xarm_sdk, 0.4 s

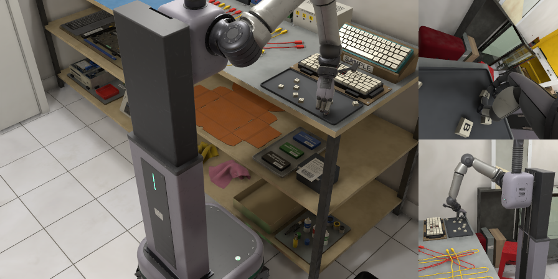R 356 -264 6, -1 0 -100, -84 -54 1, 5, tips 14 27 91, 15 52 92, 5 36 63, -8 34 56. Base. Camera -784 -1043 976, 50 60 -62, 75 -66 -4
arm.set_servo_cartesian([355.9, -264.4, 5.5, 179.7, 0.1, -57.6])
arm.set_gripper_position(50)
arm.move_thumb(14.3, 26.9, 90.6)
arm.move_index(14.8, 52.3, 91.8)
arm.move_middle(5.2, 36.2, 62.5)
arm.move_ring(-8.3, 33.7, 55.6)
base.move(0.0, 0.0, 0.0)

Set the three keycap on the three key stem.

arm.set_servo_cartesian([355.6, -264.8, 5.6, 179.7, 0.1, -57.6])
arm.set_gripper_position(0)
arm.move_thumb(15.3, 30.5, 87.6)
arm.move_index(15.9, 45.8, 88.8)
arm.move_middle(5.2, 36.2, 59.5)
arm.move_ring(-8.3, 33.7, 52.6)
